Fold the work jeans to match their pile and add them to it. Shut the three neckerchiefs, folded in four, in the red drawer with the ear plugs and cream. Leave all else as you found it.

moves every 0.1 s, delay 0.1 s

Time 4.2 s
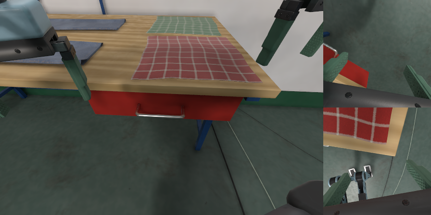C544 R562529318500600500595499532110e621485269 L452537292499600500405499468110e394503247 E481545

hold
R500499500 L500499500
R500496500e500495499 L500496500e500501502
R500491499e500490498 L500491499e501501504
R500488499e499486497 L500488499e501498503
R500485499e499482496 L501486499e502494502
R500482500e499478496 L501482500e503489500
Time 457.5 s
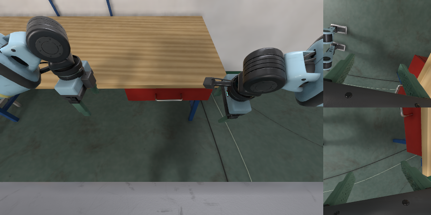C554 R552598323499596526500474596090e622529280 L440591322500600500499500600085e379553279 E500555

E545467
E579442
E609420
E629406
E635402
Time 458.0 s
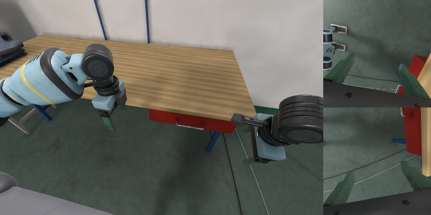C539 R580602296509596525533474591090e630533232 L473595334500600500534500594085e401557315 E520540

E626408
E603426
E569450
hold
hold
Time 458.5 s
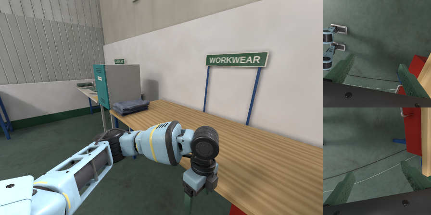C515 R602611238521596516577474558090e609542157 L534604328500600500580500560085e463566352 E553516

hold
hold
hold
hold
hold
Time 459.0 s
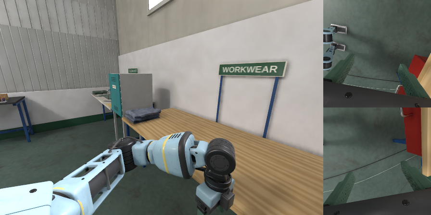C514 R602612235521596515579474555090e607542154 L537604327500600500582500558085e467566353 E555515

hold
hold
hold
hold
hold
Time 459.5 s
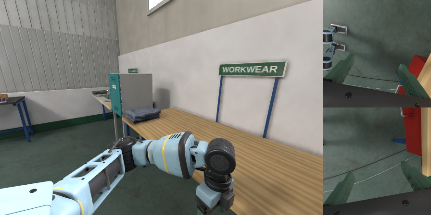C514 R602612235521596515579474555090e607542154 L537604327500600500582500558085e467566353 E555515

done
